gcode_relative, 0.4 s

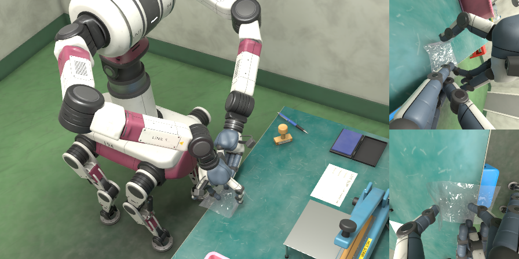R 641 -304 26, 26 7 -96, -96 -9 -26, 55, tips 0 -38 145, 23 102 130, 0 35 146, -23 102 130. L 593 -263 44, 15 -84 -53, -43 -54 73, 0, tips 0 -20 143, 23 -9 155, 0 -33 158, -23 -10 155. Camera 1226 -1113 1268, -46 56 -69, 83 54 -12

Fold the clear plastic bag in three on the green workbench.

T1 G91 G1 X-2.5 Y-0.3 Z0.8 A0.2 B-1.2 C-0.1 S54.7
T1 M100 (thumb) 0.0 2.3 0.3
